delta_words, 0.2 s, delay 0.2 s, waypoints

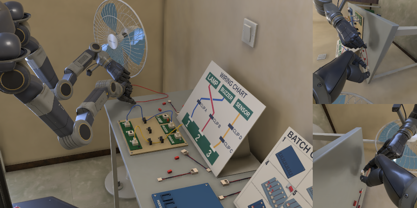R -105 783 1451, 71 66 26, -35 0 94, 2, tips 15 36 124, 16 61 126, 7 44 64, -10 41 57, -21 41 52. L -129 753 1575, 72 65 22, -29 0 96, 3, tips 16 -35 124, 16 -60 126, 7 -44 64, -10 -43 58, -22 -42 52. Base. Camera 814, 0 48 88, 100 -1 0

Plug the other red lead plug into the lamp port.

R left 61 up 10 near 23 tipnear 1 cw 2 tipleft 4 close 2t501509497i501492498m500500501r500501500l501500500 L left 26 up 28 near 14 tipnear 1 tipleft 1 close 3t501492498i501508498m500499499r500500500l500500500 B500500500
